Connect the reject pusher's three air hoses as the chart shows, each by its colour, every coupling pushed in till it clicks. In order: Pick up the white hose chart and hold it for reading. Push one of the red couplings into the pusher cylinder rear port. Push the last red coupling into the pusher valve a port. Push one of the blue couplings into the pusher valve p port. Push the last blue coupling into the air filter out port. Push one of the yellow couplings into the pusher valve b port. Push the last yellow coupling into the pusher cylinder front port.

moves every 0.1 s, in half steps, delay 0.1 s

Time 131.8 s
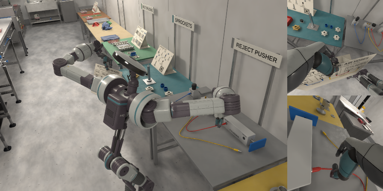C531 R633794604500600503475503403018t524532633i526585635m508555593e618696532 L404723745509571430436450442000t522453653i536437654m506434654e324682673

R538502371496526500500 Lt499467485i492505498m500513494
R538500371496524500500 Li493505498m500517492
R536504372496522500500 Lt506469486i497512494
R534506382496518500500 Li498516493m502516492
R531510400497514501500e474508431 Lt507470486i499519491m503514493
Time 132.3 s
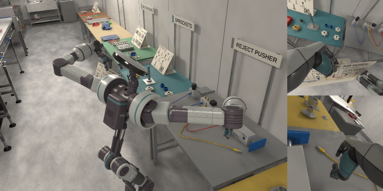C531 R642795571500600501455501411018t524532633i526585635m508555593e613700505 L404723745509571430436450442000t515451652i530435654m503432655e324682673

R523516429497510501500
R513518458498506499500 Lt508469486i496514493
R505516483 Lt509468486i492505498m502516492
Lt511468486i494506498m502518491
Li498513494
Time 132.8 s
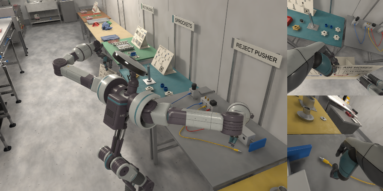C531 R646798558499600500449500414018t524532633i526585635m508555593e609702494 L404723746509571430436450442000t514451652i531438654m504431656e325682673

Lt511469486i498517492m503516492
hold
R503504497
R508508490500502500500 Lt511468486i503520491
R512518486
